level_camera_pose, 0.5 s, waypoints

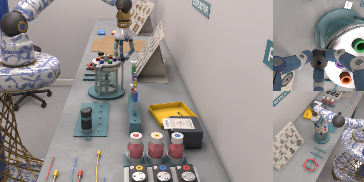R -52 475 1457, -1 100 -1, -96 0 29, 23, tips 0 -19 147, 17 10 147, -17 10 147. Base. Camera 668, 1 41 91, 100 -3 0
R487619614499600499404500529023t500500500i500500500m500500500 B500500500

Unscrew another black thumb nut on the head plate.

R487619614499600499403500525005t500518490i476486485m523487486
